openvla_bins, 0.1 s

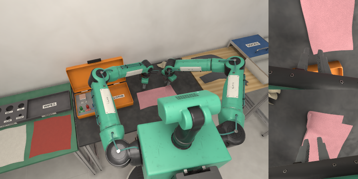R 254 -52 1348, 4 53 85, 64 64 -43, 20. L 76 -29 1335, -3 60 80, -11 79 -60, 20. Base. Camera 1142, 0 -61 -79

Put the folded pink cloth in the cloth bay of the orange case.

124 134 126 133 118 111 45 134 128 131 129 140 145 46 128 128 128
